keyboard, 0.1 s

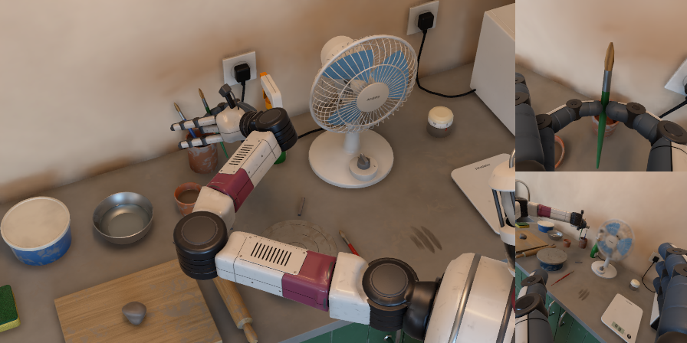R 576 1058 965, -79 7 61, 55 -37 75, 126, tips 0 -75 145, 23 74 147, 0 74 147, -23 74 147. L -155 1247 1378, -66 38 65, 69 -2 72, 3, tips 0 14 128, 23 -90 139, 0 -6 131, -23 -90 139. Camera 1469, -2 72 69, 100 3 0

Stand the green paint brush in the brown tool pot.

L> a14 r2 w15 i2 q1 j3 x3
